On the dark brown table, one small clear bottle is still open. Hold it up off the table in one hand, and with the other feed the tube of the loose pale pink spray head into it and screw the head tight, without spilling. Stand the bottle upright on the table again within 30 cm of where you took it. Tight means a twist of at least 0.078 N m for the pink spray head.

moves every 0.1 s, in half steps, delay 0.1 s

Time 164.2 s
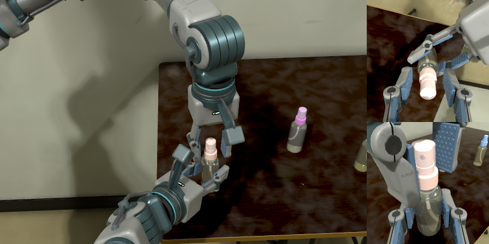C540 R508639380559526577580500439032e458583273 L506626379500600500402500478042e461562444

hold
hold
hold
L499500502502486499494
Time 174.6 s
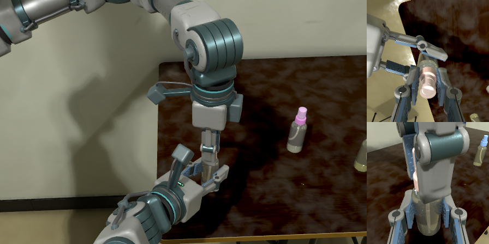C540 R508639381559525577579500439032e458583273 L506627379500600500534500594023e464572447

L496498501500552500500
L496498501500554500500
L498498501500554500500
L498498499500550500500
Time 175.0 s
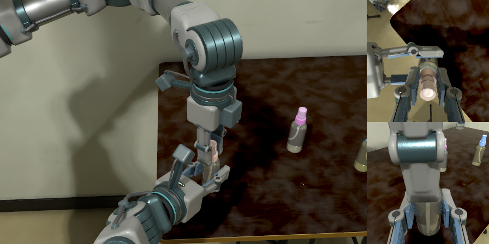C540 R508639380559526576579500439032e458583273 L506627379500600500568500573023e464574447

L498498499500530500500
L498496499500512500500
hold
hold
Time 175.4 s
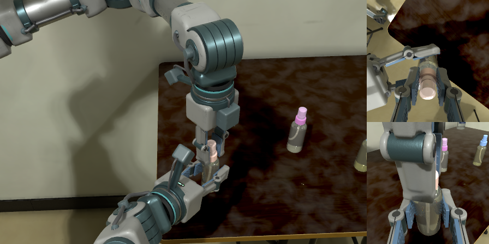C540 R508639380559526576579500439032e458583273 L506627379500600500578500563023e465575447

L498498499500500500527
hold
hold
hold
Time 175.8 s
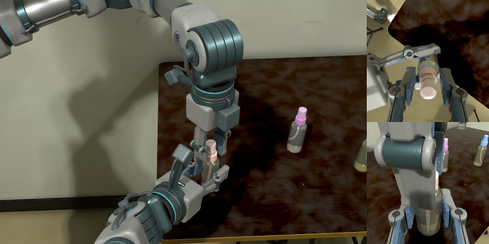C540 R508639380559526577580500439032e458583273 L506627379500600500577500563049e465575447

hold
hold
R496498501 L498494501
R495506503500496500500 L498482501
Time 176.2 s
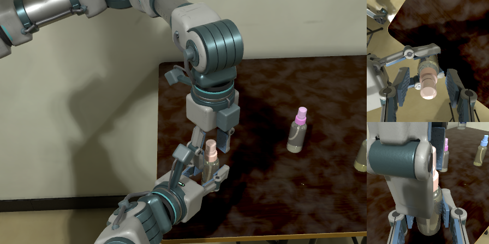C540 R508639381559526577580500439032e458583273 L506627379500600500578500563050e465575447

R490516509500492500500 L498468501
R484516517500482500500 L496454501
R477514524500474500500 L496446499
R474510527500470500500 L498450499
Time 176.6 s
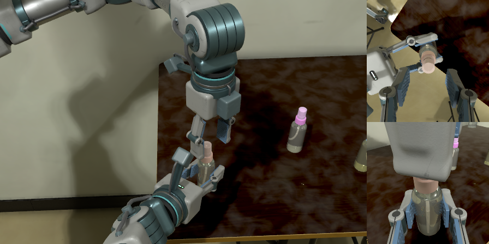C540 R505643384548526584587500450032e458590272 L506618379500600500577500563050e464571446

R469510533502470499500 L498462499e497484490
R468514535502470499500 L498478501e498488492
R468516535500470500500
R468520535500470500500
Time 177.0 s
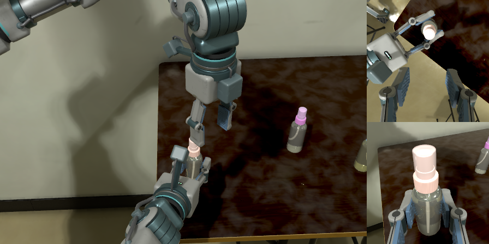C540 R499647392528526592596500471032e457607270 L506613379500600500578500563050e463568445

R469524533500470500500
R472532528500470500500
R475538523502472499500
R480538518502484499500
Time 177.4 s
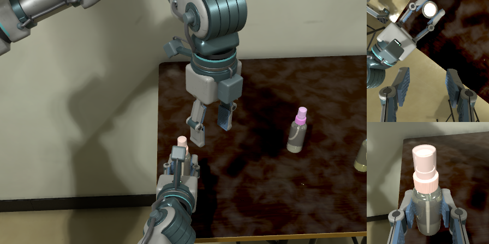C540 R493655398506526596600500494032e452631275 L506613379500600500578500563050e463568445

R487534512
R491526506
R496520501
R498514501
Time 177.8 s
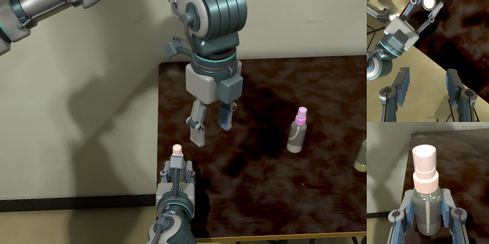C540 R492662399505526596600500495032e450637278 L506613379500600500578500563050e463568445

R498506501
R496500501
hold
hold
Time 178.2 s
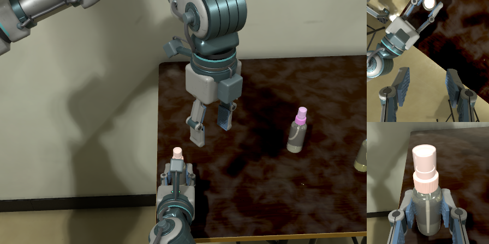C540 R492663400505526596600500495032e449638278 L506613379500600500578500563050e463568445

R498500501500500500529
hold
R496500501
hold
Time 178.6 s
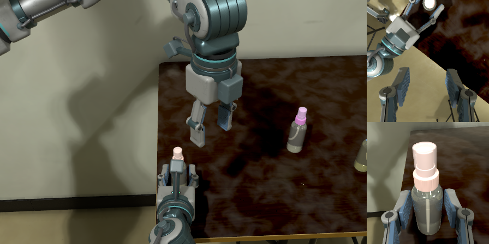C540 R492663400505526596600500495061e449638279 L506613379500600500578500563050e463568445

hold
R498496499
R498492486
R497484466
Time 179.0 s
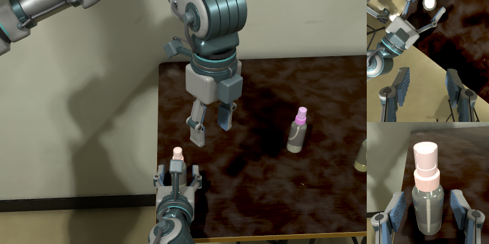C540 R492663399505526596600500495062e449638277 L506613379500600500578500563050e463568445

R496470443
R494454423
R494448423
R495452441
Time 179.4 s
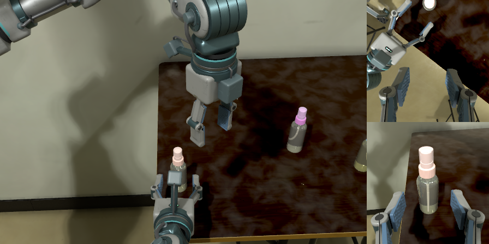C540 R491655384505526596600500495062e445633264 L506613379500600500578500563050e463568445

R497468464
R498484486
hold
hold
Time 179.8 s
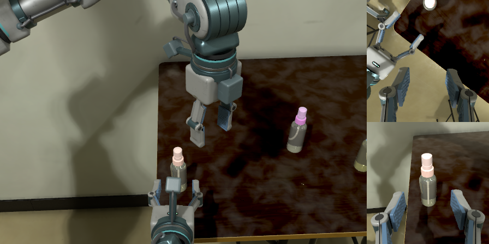C540 R491651379505526596600500495062e443630260 L506613379500600500578500563050e463568445

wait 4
R497498503
hold
hold
hold
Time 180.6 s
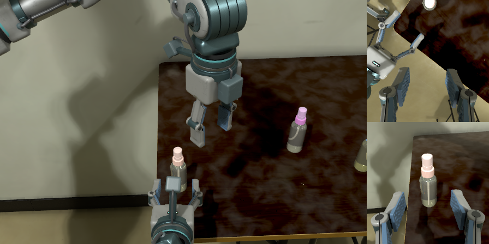C540 R491651379505526596600500495062e443630260 L506613379500600500578500563050e463568445

hold
hold
hold
hold
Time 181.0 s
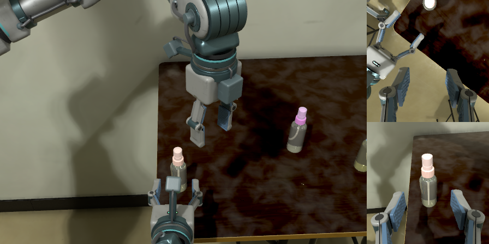C540 R491651379505526596600500495062e443630260 L506613379500600500578500563050e463568445

hold
hold
hold
hold
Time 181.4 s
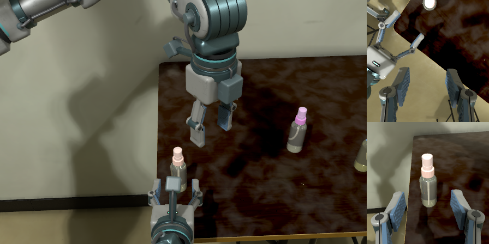C540 R491651379505526596600500495062e443630260 L506613379500600500578500563050e463568445

done
